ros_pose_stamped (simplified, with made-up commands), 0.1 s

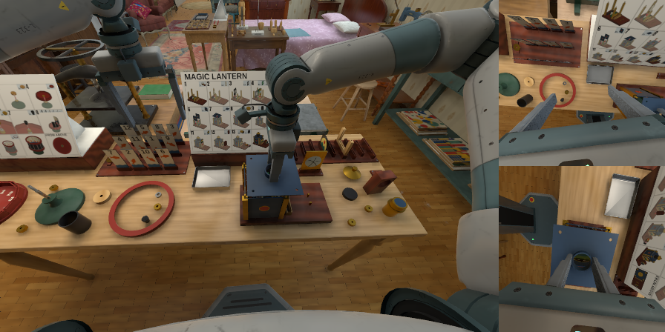R 455 -99 203, 0 0 -100, 100 -4 0, 48. L 583 218 309, 0 0 -100, 18 -98 0, 128. Base. Camera 133 -7 608, 65 -5 -76, -8 -100 0
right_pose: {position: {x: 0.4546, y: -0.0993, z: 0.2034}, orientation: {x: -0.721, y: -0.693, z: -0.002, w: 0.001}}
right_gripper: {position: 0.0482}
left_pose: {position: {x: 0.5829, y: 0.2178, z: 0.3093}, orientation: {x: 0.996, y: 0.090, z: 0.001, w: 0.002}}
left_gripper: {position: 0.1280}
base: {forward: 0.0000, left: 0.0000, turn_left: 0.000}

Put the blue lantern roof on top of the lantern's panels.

right_pose: {position: {x: 0.4552, y: -0.1036, z: 0.1956}, orientation: {x: -0.721, y: -0.693, z: -0.001, w: -0.001}}
right_gripper: {position: 0.0381}
left_pose: {position: {x: 0.5834, y: 0.2188, z: 0.3087}, orientation: {x: 0.996, y: 0.090, z: 0.001, w: 0.002}}
base: {forward: 0.0001, left: 0.0000, turn_left: 0.000}
